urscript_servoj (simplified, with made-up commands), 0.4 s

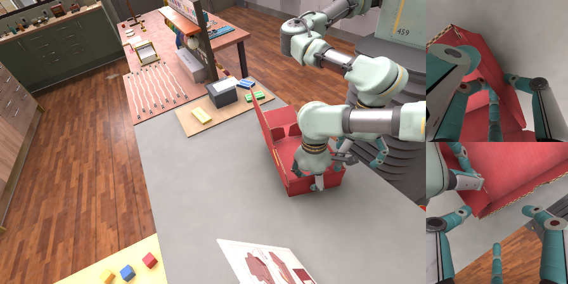R joints 87 -5 -95 92 -135 102 55, 441 131 82, 17 3 -98, -97 -19 -18, 99, tips 0 -58 146, 50 29 147, -50 29 147. L joints 89 22 -104 81 -115 89 106, 558 111 38, 0 0 -100, 29 96 0, 14, tips 0 21 145, 5 -10 141, -6 -10 141. Torso joints 387. Base. Camera 864 428 650, -14 -72 -68, -89 39 -23
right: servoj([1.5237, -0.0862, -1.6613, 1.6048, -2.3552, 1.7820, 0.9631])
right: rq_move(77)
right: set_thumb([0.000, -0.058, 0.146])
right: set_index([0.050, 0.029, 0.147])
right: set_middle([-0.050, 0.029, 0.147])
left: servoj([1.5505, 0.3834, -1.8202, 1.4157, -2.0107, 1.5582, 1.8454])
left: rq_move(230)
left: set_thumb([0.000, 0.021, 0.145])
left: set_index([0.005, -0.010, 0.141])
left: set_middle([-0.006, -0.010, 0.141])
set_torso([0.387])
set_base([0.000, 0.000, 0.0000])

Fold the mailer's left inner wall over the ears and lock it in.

right: servoj([1.4854, -0.0778, -1.6859, 1.5955, -2.3736, 1.7507, 0.9675])
right: rq_move(76)
right: set_thumb([0.000, -0.058, 0.147])
left: servoj([1.5304, 0.3759, -1.8235, 1.3823, -2.0065, 1.5462, 1.8223])
left: rq_move(255)
left: set_thumb([0.000, 0.010, 0.141])
left: set_index([0.004, -0.002, 0.138])
left: set_middle([-0.004, -0.002, 0.139])
set_base([0.000, 0.000, 0.0004])
